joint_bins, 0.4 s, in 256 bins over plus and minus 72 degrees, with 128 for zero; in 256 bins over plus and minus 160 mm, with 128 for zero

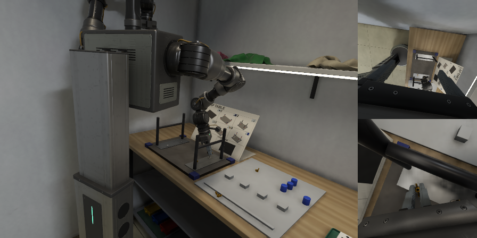R joints 80 9 -131 94 -68 -18 74, 456 -216 56, 9 -33 -94, -97 -26 0, 12. L joints 159 21 -135 97 -77 60 30, 450 260 644, 0 0 -100, 90 -44 0, 110. Torso joints 877. Base. Camera -601 -594 573, 83 47 -29, 51 -86 6

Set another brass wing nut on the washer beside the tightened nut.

127 128 129 127 128 127 127 0 128 128 128 128 128 128 128 255 129 128 128 128
